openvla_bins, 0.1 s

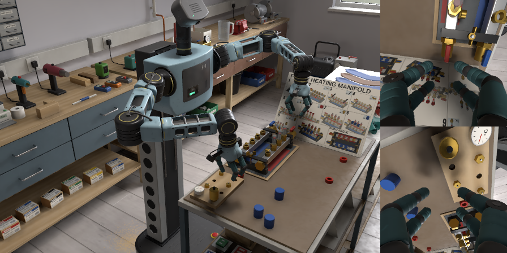R 148 158 1340, 15 78 60, -58 -42 70, 42, tips 19 -29 131, 19 29 131, -19 29 131, -19 -29 131. L 478 -69 1678, 2 89 45, -86 -21 46, 31, tips 19 23 131, 19 -24 131, -19 -23 131, -19 23 131. Base. Camera 889, -2 -89 -46

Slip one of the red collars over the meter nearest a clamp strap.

137 125 150 133 123 115 96 128 128 128 128 128 128 128 128 128 128 128 128 135 115 131 128 123 125 71 128 128 128 128 128 128 128 128 128 128 128 128 128 128 128
